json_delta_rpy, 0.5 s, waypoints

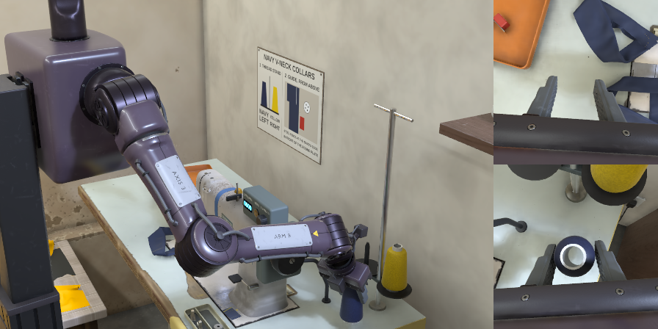R 539 -370 857, 47 15 -87, 30 -95 0, 46. L 431 392 915, 42 -5 -91, -10 -100 1, 45. Base. Camera -397 -1333 1724, 51 77 -38, 83 -56 -1

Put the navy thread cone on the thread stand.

{"right": {"position": {"x": 22.3, "y": 8.9, "z": 146.2}, "rotation": {"roll": -0.4, "pitch": -0.3, "yaw": -11.7}, "grip": 0.33}, "left": {"position": {"x": -0.3, "y": 0.1, "z": 0.0}}, "base": {"forward": -0.1, "left": 0.1, "turn_left": 0.0}}
